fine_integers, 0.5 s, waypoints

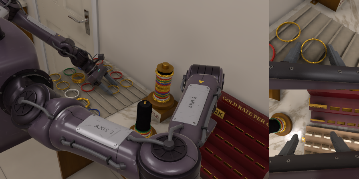R 474 -344 168, 19 20 -96, 21 -97 -16, 78. L 543 159 24, 43 -64 -64, -83 -56 0, 63. Base. Camera -62 -659 797, 54 59 -61, 76 -65 5
47395,-34440,16802,-29322,-2847,-3188,7800,54269,15931,2358,22363,-11917,10468,6315,0,0,0

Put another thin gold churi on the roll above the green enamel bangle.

47361,-34424,16821,-29321,-2849,-3187,7800,52976,11089,13032,22242,-12057,10425,6030,10,-4,1
